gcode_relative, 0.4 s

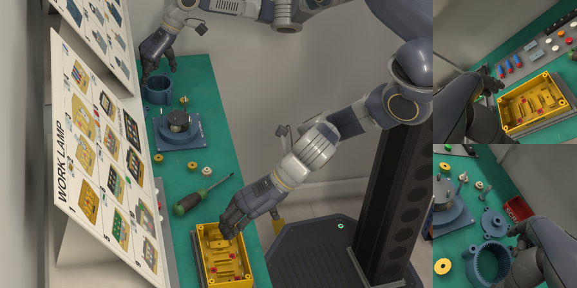R 494 -378 857, 0 1 -100, 91 41 0, 63, tips 15 -7 124, 15 100 125, 6 44 74, -9 40 66, -22 40 59. L 426 247 939, 0 0 -100, -100 0 0, 96, tips 15 12 123, 21 -106 124, 4 -106 125, -13 -107 122, -28 -104 102. Base. Camera 794 1168 2146, -21 -68 -70, -96 27 3

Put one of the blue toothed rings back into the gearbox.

T1 G91 G1 X0.2 Y-1.6 Z-4.3 A0.0 B0.0 C0.0 S63.7
